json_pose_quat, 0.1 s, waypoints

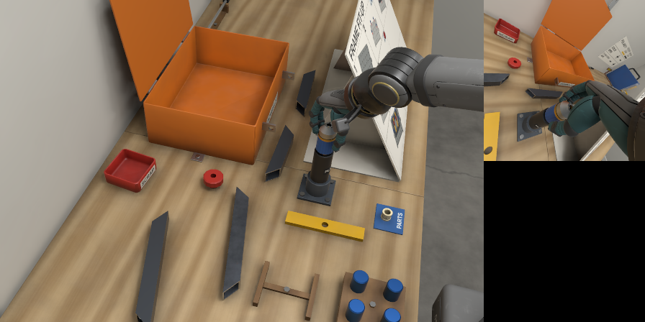R 410 -239 1003, -1 1 -100, 68 -74 -1, 38, tips 13 14 104, 20 65 105, 6 64 105. Base. Camera 388 436 1608, 17 -68 -71, -96 -27 3
{"arm": {"position": [0.410, -0.239, 1.003], "rotation": [0.006, -0.932, -0.364, 0.002], "gripper": 0.038, "thumb": [0.013, 0.014, 0.104], "index": [0.020, 0.065, 0.105], "middle": [0.006, 0.064, 0.105]}, "base": [0.000, 0.000, 0.000]}

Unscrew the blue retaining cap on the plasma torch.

{"arm": {"position": [0.411, -0.241, 1.004], "rotation": [-0.002, -0.999, -0.045, 0.002], "thumb": [0.013, 0.013, 0.104], "index": [0.020, 0.064, 0.105], "middle": [0.006, 0.065, 0.105]}}
